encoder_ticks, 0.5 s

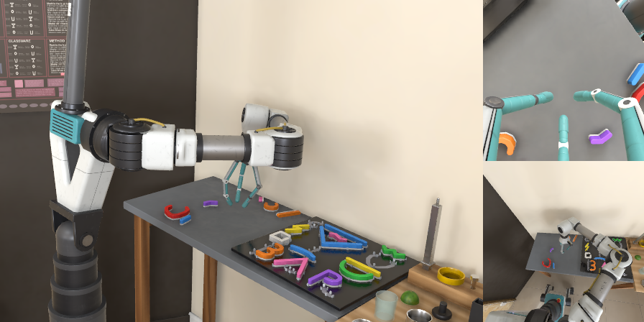R joints 95 40 -92 91 -83 88 125, 536 -110 64, -12 8 -99, -26 96 10, 36, tips 0 -25 199, 21 12 200, -21 12 200. Torso joints 266. Base. Camera -766 -1399 833, 67 66 -32, 71 -70 5
3131,2503,996,3082,1101,3047,3471,36,0,-25,199,21,12,200,-21,12,200,266,0,0,2048

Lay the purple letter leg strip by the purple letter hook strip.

3106,2300,995,2964,1118,3019,3799,37,0,-25,200,22,12,200,-22,12,200,266,0,0,2048
